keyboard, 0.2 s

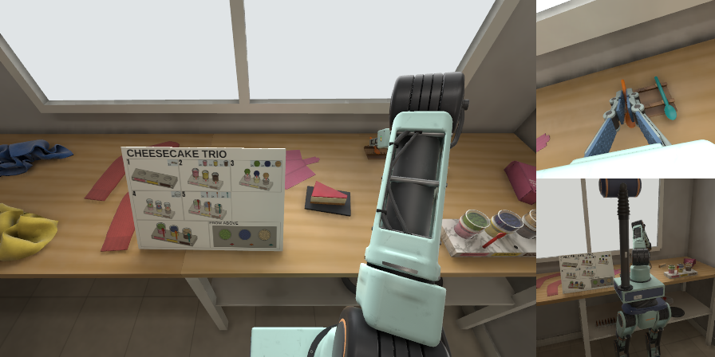R 419 618 752, 0 70 71, 100 0 0, 7. Base. Camera 1535, 0 74 67, 100 0 0

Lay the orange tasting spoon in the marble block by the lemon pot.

> r34 s1 q3 l3 x3
